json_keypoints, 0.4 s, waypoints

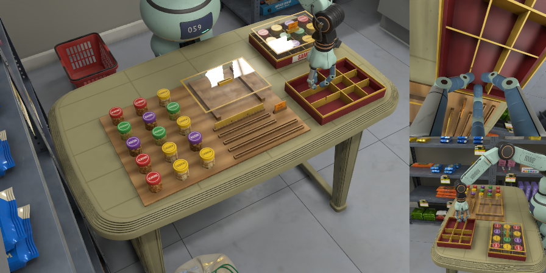R 569 200 74, -1 -1 -100, 97 -22 -1, 16, tips 0 -16 147, 14 8 147, -14 8 147. Base. Camera 1420 -624 1048, -62 28 -73, 47 88 -6
{"arm": {"points": [570.4, 200.6, 193.8, 551.8, 204.0, 73.9, 586.9, 195.8, 73.7], "thumb": [0.0, -16.2, 146.7], "index": [13.7, 7.8, 146.9], "middle": [-13.8, 8.4, 146.9]}, "base": [0.0, 0.0, 0.000]}

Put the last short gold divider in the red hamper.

{"arm": {"points": [554.0, 99.9, 193.7, 535.6, 95.0, 73.8, 570.7, 102.8, 73.5], "thumb": [0.0, -16.7, 146.2], "index": [14.1, 7.9, 147.1], "middle": [-14.0, 8.4, 147.0]}}
